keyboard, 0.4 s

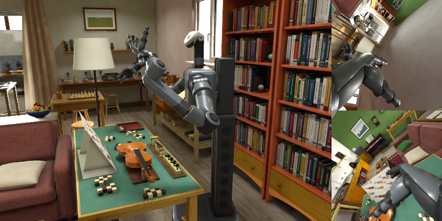R -264 199 1779, 10 32 -94, -95 30 0, 96, tips 17 -13 122, 29 106 124, 6 107 125, -18 107 121. L -127 -53 1290, 2 -93 36, 71 -24 -66, 96, tips 17 13 122, 29 -106 123, 6 -107 125, -18 -107 121. Camera 661, -1 25 97, 100 2 0

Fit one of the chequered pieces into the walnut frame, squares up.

L> a82 r14 s41 i30 e17 l24
